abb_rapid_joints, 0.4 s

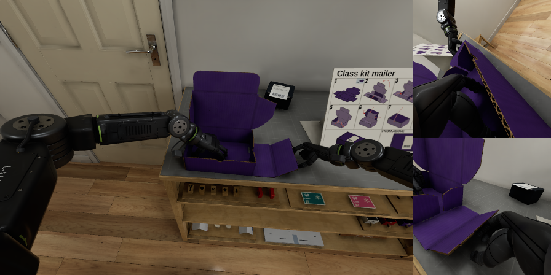R joints 80 66 -105 91 132 -26 -17, 534 -257 21, -12 52 -85, 95 30 5, 24, tips 12 21 105, 20 58 105, 5 58 105, -8 34 56, -18 33 50. L joints 80 34 -100 90 100 -37 -45, 533 37 13, 19 -2 -98, -3 100 -3, 81, tips 13 11 102, 20 -86 105, 5 -89 105, -9 -34 55, -18 -32 50. Torso joints 678. Base. Head 6 46. Camera 130 7 530, 69 7 -72, 11 -99 0
T_ROB_R: MoveAbsJ [79.6,65.8,-105.4,90.7,132.0,-25.7,-16.5], vmax, fine, tool0;
T_ROB_R: g_MoveTo 24.2;
T_ROB_R: Set_thumb [12.3,20.8,104.7];
T_ROB_R: Set_index [19.8,57.6,105.2];
T_ROB_R: Set_middle [5.4,57.6,105.1];
T_ROB_R: Set_ring [-8.2,34.0,55.5];
T_ROB_R: Set_little [-17.9,32.8,50.0];
T_ROB_L: MoveAbsJ [80.2,34.2,-100.2,89.9,100.2,-37.1,-45.4], vmax, fine, tool0;
T_ROB_L: g_MoveTo 80.6;
T_ROB_L: Set_thumb [12.7,11.3,102.0];
T_ROB_L: Set_index [19.7,-85.9,105.0];
T_ROB_L: Set_middle [5.3,-89.4,105.4];
T_ROB_L: Set_ring [-8.5,-33.9,55.5];
T_ROB_L: Set_little [-18.2,-32.5,49.6];
Set_torso [678.4];
Set_base [0.0,0.0,0.0];
Set_head [6.0,46.0];

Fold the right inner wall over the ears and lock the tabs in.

T_ROB_R: MoveAbsJ [76.1,63.5,-100.7,93.8,131.2,-22.6,-21.8], vmax, fine, tool0;
T_ROB_R: g_MoveTo 24.4;
T_ROB_R: Set_thumb [12.4,20.7,104.7];
T_ROB_R: Set_index [19.6,57.8,105.2];
T_ROB_R: Set_middle [5.3,57.1,105.1];
T_ROB_R: Set_ring [-8.3,34.0,55.7];
T_ROB_R: Set_little [-18.1,32.3,49.8];
T_ROB_L: MoveAbsJ [79.3,33.6,-100.8,88.7,99.9,-36.9,-46.1], vmax, fine, tool0;
T_ROB_L: g_MoveTo 71.6;
T_ROB_L: Set_thumb [16.6,6.1,103.5];
T_ROB_L: Set_index [22.4,-75.5,107.8];
T_ROB_L: Set_middle [5.2,-89.8,105.5];
T_ROB_L: Set_ring [-8.6,-33.8,55.5];
T_ROB_L: Set_little [-18.0,-32.5,49.6];
Set_torso [677.4];
